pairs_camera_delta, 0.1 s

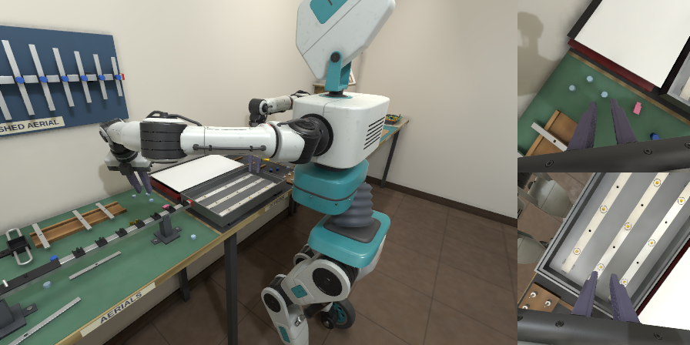R -18 -15 1032, -6 93 35, -97 -14 21, 24. L -413 60 867, -3 68 73, 100 3 2, 26. Base. Camera 1306, 3 -91 -42

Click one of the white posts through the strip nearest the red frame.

R: position x=+44 y=-7 z=+21 rotation rx=-1.0 ry=-8.4 rz=-4.6 | L: position x=+0 y=+0 z=+0 rotation rx=-0.1 ry=+0.0 rz=+0.1 | base forward=+0 left=+0 turn_left=+0.0
